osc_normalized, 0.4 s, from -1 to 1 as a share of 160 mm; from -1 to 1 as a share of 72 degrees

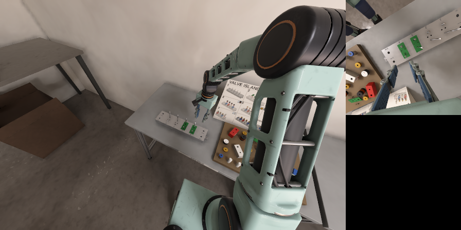R 482 188 124, -1 0 -100, 30 95 0, 41. Base. Head 24 50. Camera -10 166 694, 59 26 -77, 40 -92 0

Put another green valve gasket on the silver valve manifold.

[-0.024, -0.603, 0.002, 0.004, 0.007, -0.202, 0.40, 0.000, 0.000, 0.000, 0.000, 0.000]
